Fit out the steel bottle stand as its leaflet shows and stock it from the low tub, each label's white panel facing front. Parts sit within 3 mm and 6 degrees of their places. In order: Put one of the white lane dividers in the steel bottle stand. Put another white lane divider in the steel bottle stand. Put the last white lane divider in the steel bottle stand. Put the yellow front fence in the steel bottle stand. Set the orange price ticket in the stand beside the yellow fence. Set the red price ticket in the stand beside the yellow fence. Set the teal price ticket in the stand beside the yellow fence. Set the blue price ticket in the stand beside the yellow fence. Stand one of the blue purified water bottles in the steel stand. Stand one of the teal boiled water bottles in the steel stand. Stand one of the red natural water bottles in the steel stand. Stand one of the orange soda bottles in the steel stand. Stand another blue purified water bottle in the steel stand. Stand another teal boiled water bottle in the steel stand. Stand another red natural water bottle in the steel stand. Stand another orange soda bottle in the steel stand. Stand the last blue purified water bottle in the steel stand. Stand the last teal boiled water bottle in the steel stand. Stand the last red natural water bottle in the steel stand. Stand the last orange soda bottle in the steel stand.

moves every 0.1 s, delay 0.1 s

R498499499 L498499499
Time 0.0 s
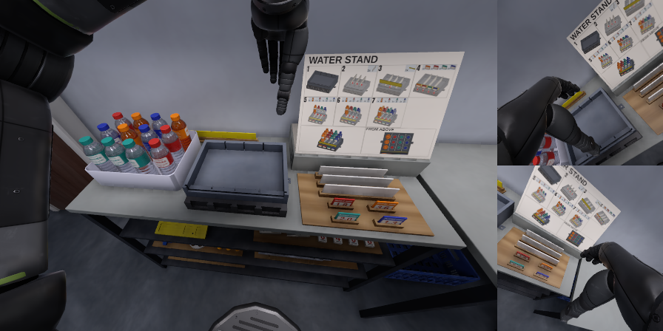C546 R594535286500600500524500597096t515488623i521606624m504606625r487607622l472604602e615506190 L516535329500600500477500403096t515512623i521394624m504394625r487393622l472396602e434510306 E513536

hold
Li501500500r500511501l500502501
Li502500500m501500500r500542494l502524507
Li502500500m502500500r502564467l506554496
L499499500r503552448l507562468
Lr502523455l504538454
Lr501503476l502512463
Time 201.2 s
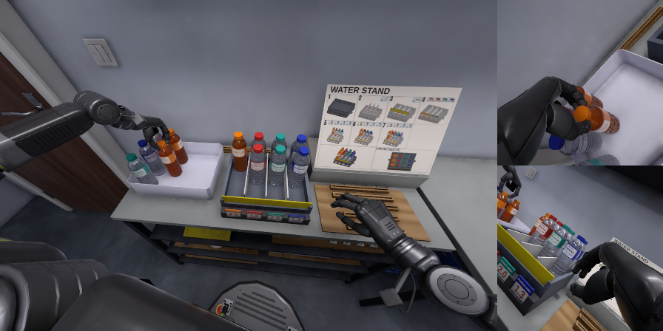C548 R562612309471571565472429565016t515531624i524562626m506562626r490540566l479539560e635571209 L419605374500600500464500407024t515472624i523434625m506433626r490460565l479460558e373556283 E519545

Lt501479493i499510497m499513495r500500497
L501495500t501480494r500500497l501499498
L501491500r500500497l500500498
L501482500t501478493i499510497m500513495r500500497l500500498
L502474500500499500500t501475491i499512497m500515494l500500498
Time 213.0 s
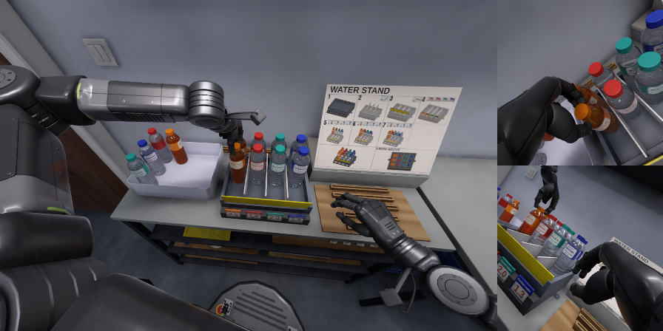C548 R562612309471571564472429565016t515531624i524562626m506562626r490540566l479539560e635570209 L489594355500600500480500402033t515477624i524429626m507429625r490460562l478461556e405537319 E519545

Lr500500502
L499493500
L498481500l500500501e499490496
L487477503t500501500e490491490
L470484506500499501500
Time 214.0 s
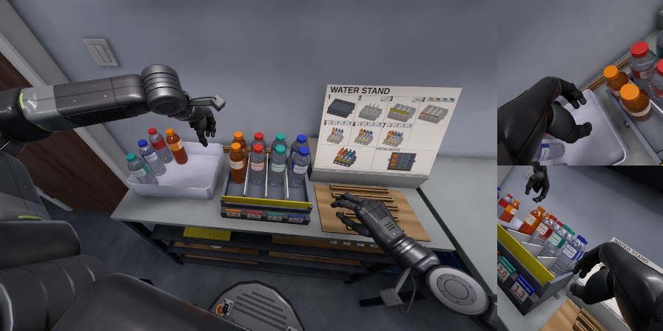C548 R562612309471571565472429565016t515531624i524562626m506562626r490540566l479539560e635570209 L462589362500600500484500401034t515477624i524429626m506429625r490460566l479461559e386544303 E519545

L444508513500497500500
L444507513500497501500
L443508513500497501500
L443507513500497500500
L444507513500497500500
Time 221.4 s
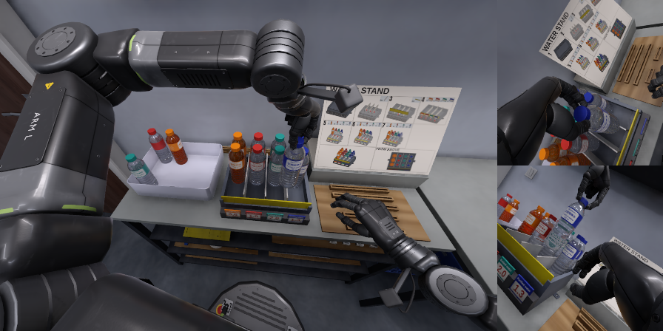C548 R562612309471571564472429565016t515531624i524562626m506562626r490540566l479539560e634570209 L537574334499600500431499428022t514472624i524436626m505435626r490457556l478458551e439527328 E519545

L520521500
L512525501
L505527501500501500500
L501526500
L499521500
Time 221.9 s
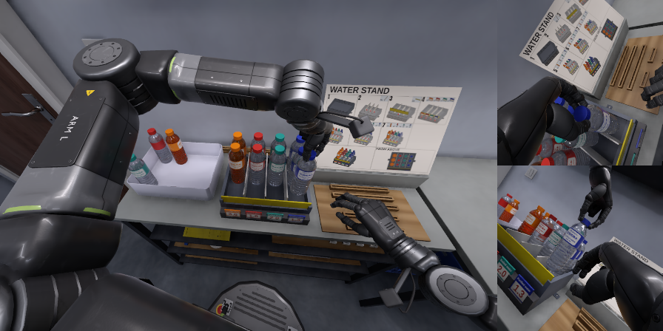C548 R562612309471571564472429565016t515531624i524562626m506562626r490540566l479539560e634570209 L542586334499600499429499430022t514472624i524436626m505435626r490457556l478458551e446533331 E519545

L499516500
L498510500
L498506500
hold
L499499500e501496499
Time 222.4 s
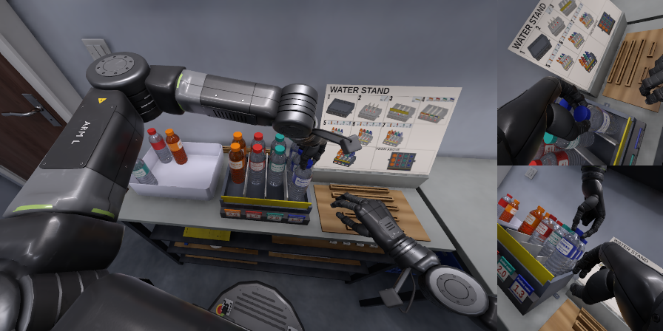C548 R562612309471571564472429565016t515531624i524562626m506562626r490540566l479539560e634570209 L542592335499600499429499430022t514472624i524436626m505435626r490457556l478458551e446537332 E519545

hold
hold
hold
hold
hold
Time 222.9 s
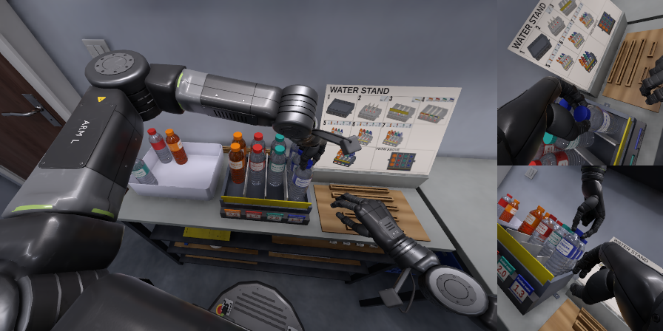C548 R562612309471571564472429565016t515531624i524562626m506562626r490540566l479539560e634570209 L542592335499600499429499430022t514472624i524436626m505435626r490457556l478458551e446536332 E519545

L497497499
L496497499
hold
hold
Lt504469487
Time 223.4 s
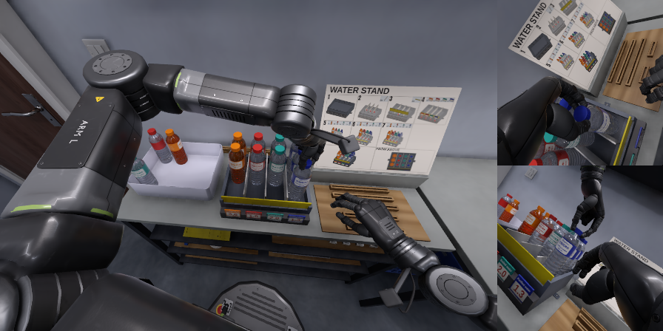C548 R562612309471571564472429565016t515531624i524562626m506562626r490540566l479539560e634570209 L541592335499600500429499430022t514472624i524436626m505435626r490457556l478458551e445536332 E519545

hold
hold
L499499499
L499500499
L499501498
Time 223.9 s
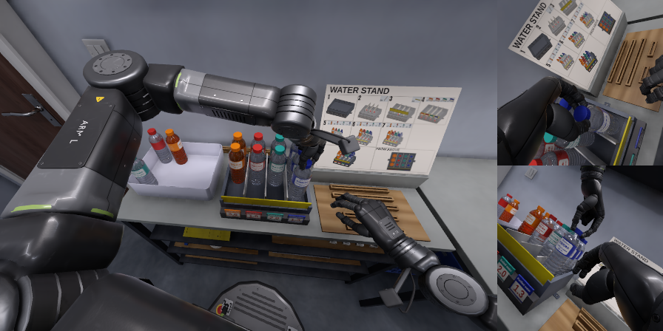C548 R562612309471571564472429565016t515531624i524562626m506562626r490540566l479539560e634570209 L541592335499600500429499430021t514472624i524436626m505435626r490457556l478458551e446536332 E519545

L500501499
L500501499
L499500499
L498501499
L498502499t503478492i498512496m500512495
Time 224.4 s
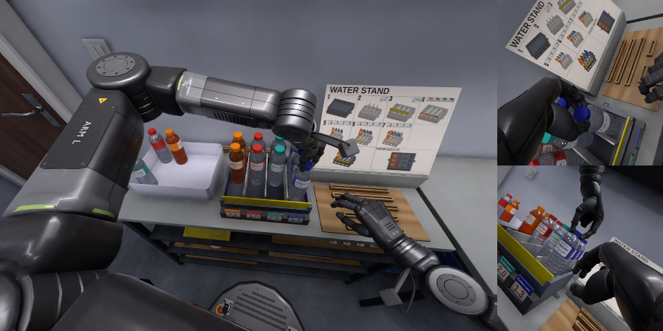C548 R562612309471571564472429565016t515531624i524562626m506562626r490540566l479539560e634570209 L542594334499600499429499430021t514472624i524436626m505435626r490457556l478458551e446537332 E519545

L498501499t501493499i499503499m500504499
L497500498t500501500i500499500m500499500
Lt500501500i500498500m500498500
Lt500501500i500498500m500498500
Lt500502500i500498500m500498500
Lt500504500i500494500m500495500r500501502l500501501
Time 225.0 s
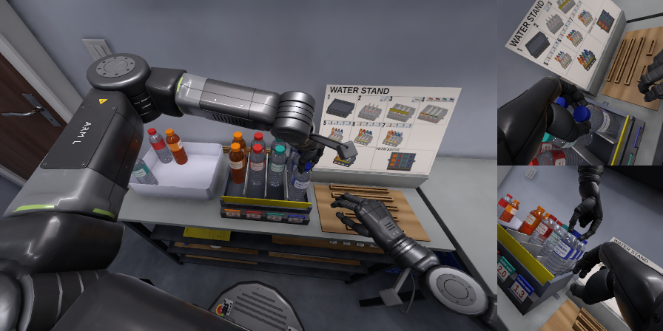C548 R562612309471571565472429565016t515531624i524562626m506562626r490540566l479539560e634570209 L541594334499600500429499430027t514475624i524434626m505432626r490457556l478458551e446537332 E519545

Li500495500r500502504l501502503
Lt501502500m501498499r500501503l501502506
Lt501500500r500501506l500500504
Li499500500l500500503
Lr500500504l500500502
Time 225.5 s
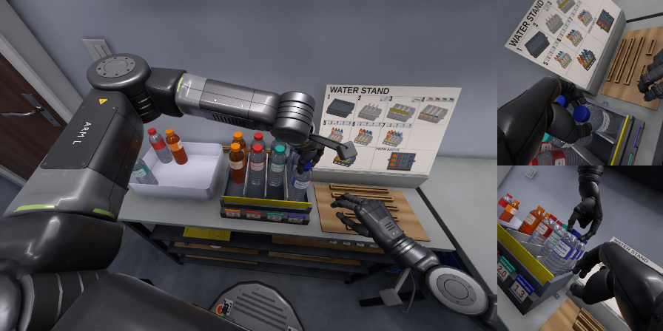C548 R562612309471571564472429565016t515531624i524562626m506562626r490540566l479539560e634570209 L541594334499600500429499430034t515478624i524429626m506429625r490459563l478460557e446537332 E519545

Lr500500502
Lr500500502l500500502
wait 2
L498491500r500501501l501501501
L497480500
L486475502501499500500
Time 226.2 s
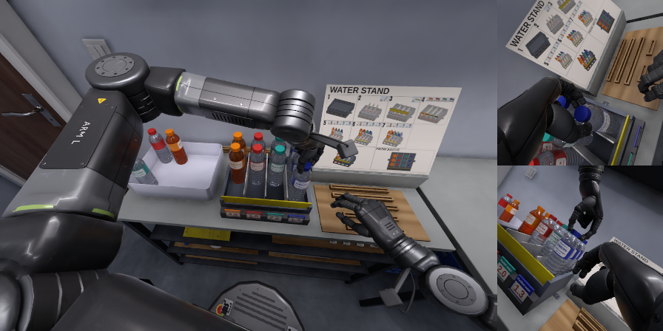C548 R562612309471571564472429565016t515531624i524562626m506562626r490540566l479539560e634571209 L541589334500600500429500430034t515478624i523429626m506429625r490460566l479461560e445536332 E519545

L469480504500497500500
L453488506500496500500e457494492
L445495508500495500500
L443498508500495500500
L443499509500495500500
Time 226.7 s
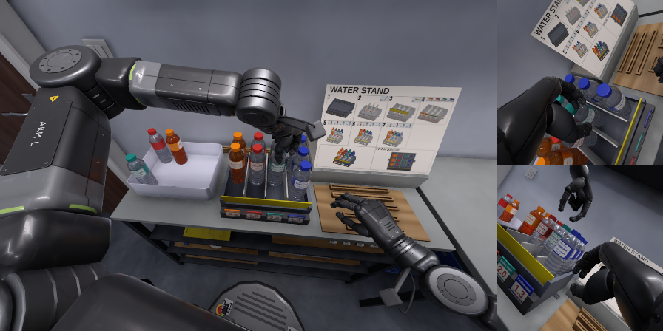C548 R562612309471571564472429565016t515531624i524562626m506562626r490540566l479539560e635571209 L520585338500600500434500425034t515478624i523429626m506429625r490460566l479461560e424534327 E519545

L444499509500495500500
L443500509500495500500e448509474
L443500508499494501500e449509471
L443500508499494501500t500501500e453511468
L443501509500495500500m500499500
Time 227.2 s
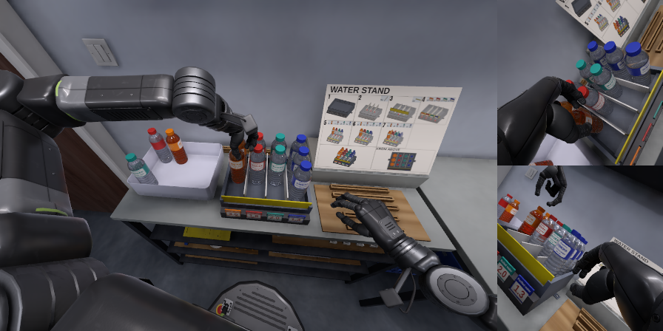C548 R562612309471571565472429565016t515531624i524562626m506562626r490540566l479539560e635571209 L488586343500600500442500418034t515478624i523429626m506429625r490460566l479461560e398540314 E519545

L444504509500495500500
L444505509500495501500
L444506509500495501500i500499500
L444507509500495500500
L444508509500494500500
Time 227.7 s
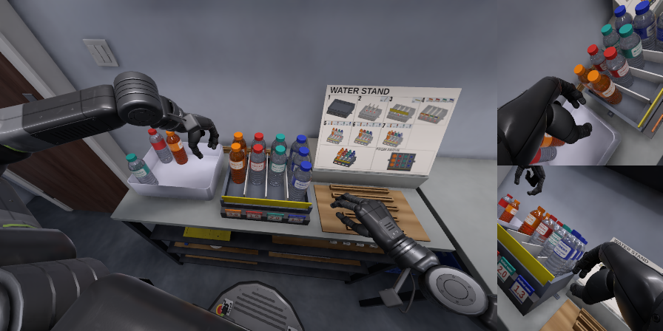C548 R562612309471571565472429565016t515531624i524562626m506562626r490540566l479539560e635571209 L460589347500600500450500414036t515478624i523428626m506428625r490460566l479461560e379550294 E519545

L444508509500494501500
L445508509500495501500
L445508510500495500500
L445508510500495500500e490514466
L445508509499494500500e493515470
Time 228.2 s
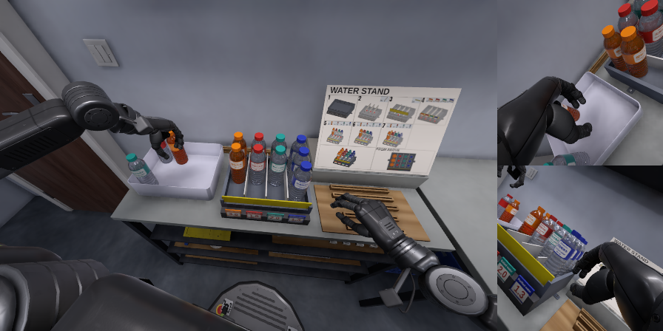C548 R562612309471571565472429565016t515531624i524562626m506562626r490540566l479539560e635570209 L435593352500600500457500410036t515478624i523428626m506428625r490460566l479461560e370558274 E519545

L445507509500494501500e495513474
L447507509500495501500e496509478
L450507509500495501500e497505482
L455507508500496500500t500501500m500499500e499505488
L461505507500496500500e499504490
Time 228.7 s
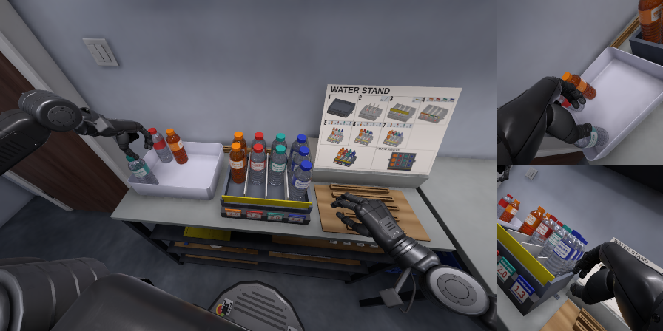C548 R563612309471571565471429565016t515531624i524562626m506562626r490540566l479539560e635570209 L409596356500600500465500406036t515478624i523428626m506428625r490460566l479461560e368562264 E519545

L468504506e499503492
L474503505e500503497
L484502503e500502498
hold
L500499501
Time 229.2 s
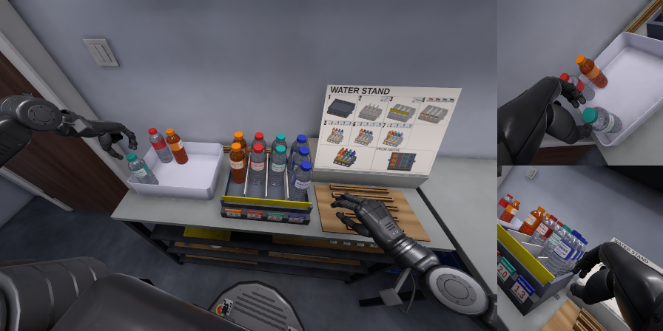C548 R563612309471571565471429565016t515531624i524562626m506562626r490540566l479539560e635571209 L397598358500600500467500406037t515479624i523428626m506427625r490460566l479461560e368564262 E519545

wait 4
L502500501
L503500501
L503499501
hold
L502499501
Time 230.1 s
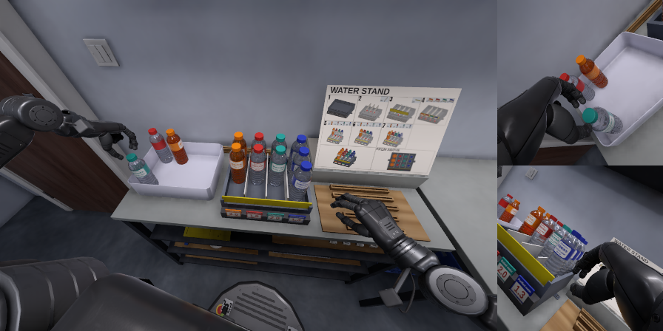C548 R563612309471571565471429565016t515531624i524562626m506562626r490540566l479539560e635571209 L398598358500600500467500406037t515479624i523428626m506427625r490460566l479461560e368563262 E519545

hold
hold
L501504500
L501512500
L501517500
L502516500
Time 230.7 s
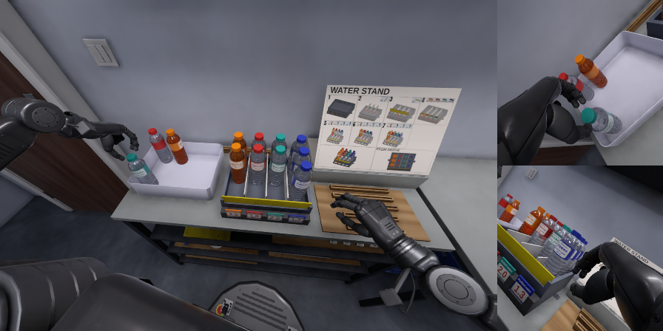C548 R563612309471571565472429565016t515531624i524562626m506562626r490540566l479539560e635571209 L398602358500600500467500406037t515479624i523428626m506427625r490460566l479461560e368563262 E519545

L502511500
hold
hold
L501499500t500499500i500501500
Lt500494500i500507500m500506500
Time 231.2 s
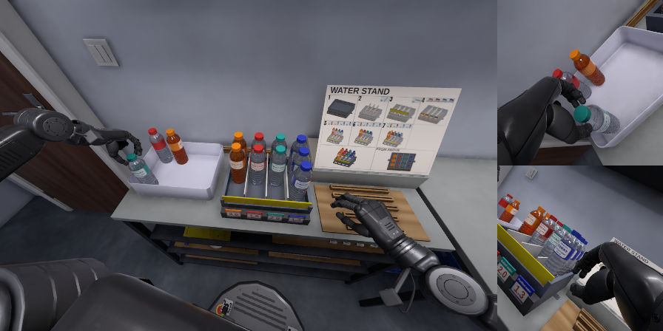C548 R563612309471571565471429565016t515531624i524562626m506562626r490540566l479539560e635571209 L398606358500600500467500406036t515479624i523428626m506427625r490460566l479461560e368563261 E519545

Lt500488500i500513500m500511500
Lt500488500m500512500
Lt500499500i500502499m500505500
Lt501492497i499505498m500502498r500500499l500500499
Lt502479493i498510496m499507496r500500497l500500498
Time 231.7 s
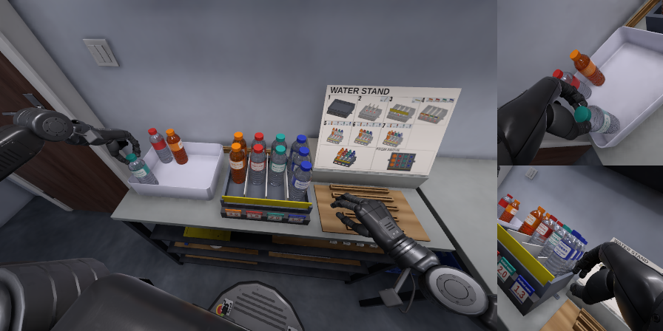C548 R563612309471571565472429565016t515531624i524562626m506562626r490540566l479539560e635571209 L398605358500600500467500406025t515475625i524436626m506435626r490460566l479461560e368563261 E519545

Lt504468488i498515495m499512494l501500497
Li498516494m499514494r500500497
L501497500t504469488i498517494r500500497l501499497
L501493500m500514494r500500497
L501485501r500500497l500500498
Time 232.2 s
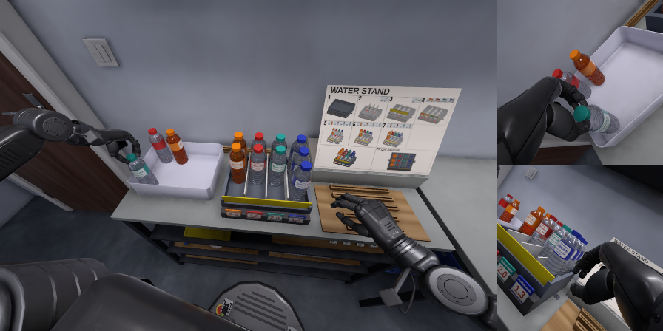C548 R563612309471571565471429565016t515531624i524562626m506562626r490540566l479539560e635571209 L398605358500600499467499406022t515472624i525436625m506435625r490460561l479460555e368563261 E519545

L502477501501501500500r500500497l500500498
L502467501
L502458500500502501500r500499498l500499498
L504451500500503500500
L507449500500503500500e503497518
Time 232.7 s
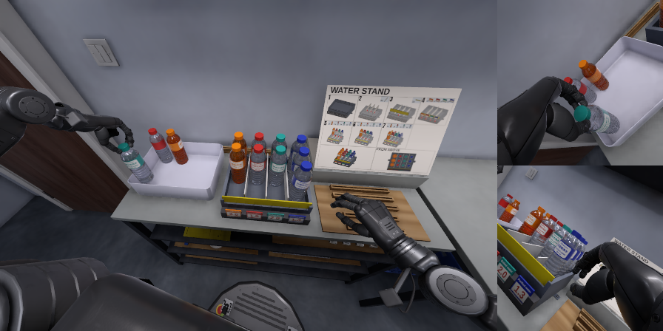C548 R563612309471571565471429565016t515531624i524562626m506562626r490540566l479539560e635571209 L399589358500600500464500407022t515472624i525436625m506434625r490460558l479460552e369562264 E519545

L512452498500503500500r499499499l500499499
L520458496500503501500
L530468493499504501500
L538477491499504500500r500499499l500499499
L546486489500503500500
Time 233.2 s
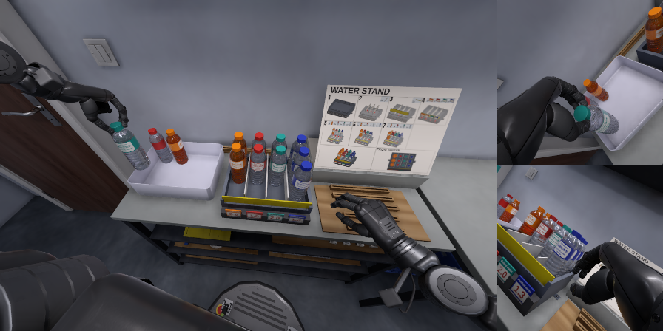C548 R563612309471571565471429565016t515531624i524562626m506562626r490540566l479539560e635571209 L412570354500600500458500409022t515472624i525436625m506434625r490458557l478458551e370559272 E519545

L552493487500503500500
L556497486500503500500
L558498486500504499500
L558498486500503499500
L557499486499503500500
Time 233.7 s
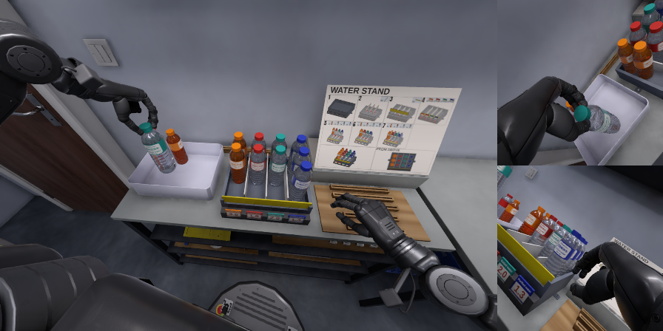C548 R563612309471571565472429565016t515531624i524562626m506562626r490540566l479539560e635570209 L439569347500600500454500411022t515472624i525436625m506434625r490458556l478458551e372554280 E519545

L558498486499503500500
L559498486500504500500
L558499487500504500500e521480535
L558499488500503500500e524476536
L558499490500503499500
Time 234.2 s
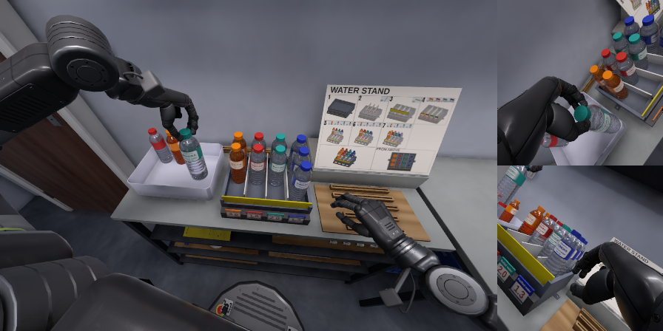C548 R562612309471571564472429565016t515531624i524562626m506562626r490540566l479539560e635570209 L465569341499600500449500414022t515472624i525436625m506434625r490458556l478458551e382545297 E519545

L559499492500503499500
L559499494500503500500
L559499495500503500500
L559500496500504500500e549480534
L559500496500504499500e551481529
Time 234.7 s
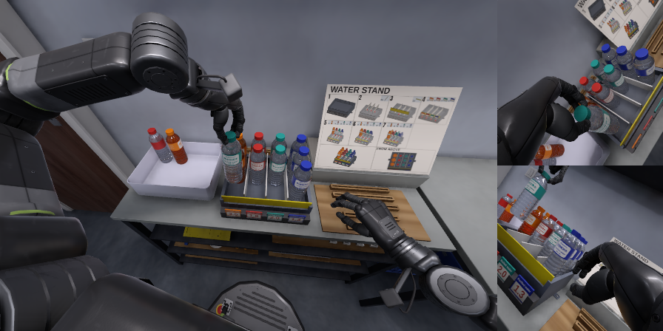C548 R562612309471571564472429565016t515531624i524562626m506562626r490540566l479539560e635570209 L495570337499600500444499417022t515472624i525436625m506434625r490458556l478458551e403534317 E519545

L555501496500503499500e549485524
L551504496500502499500e547491521
L543509498501502500500e541497517
L535513499501502500500e534500513
L525519499e523505510
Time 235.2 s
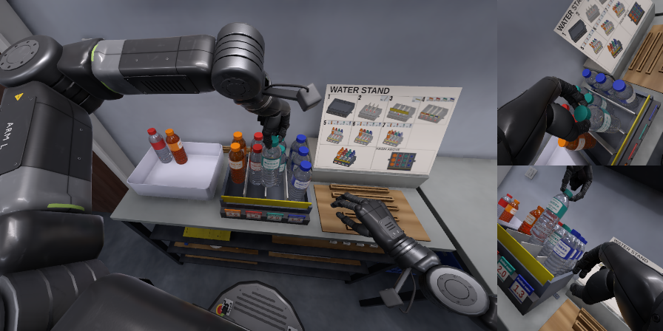C548 R562612309471571564472429565016t515531624i524562626m506562626r490540566l479539560e634570209 L519574336499600500441499420022t515472624i525436625m506434625r490458556l478458551e426530327 E519545

L516523500500501499500t505469488i496518494r500499499e517508507
L508527501
L502526501
L499524500
L498519501
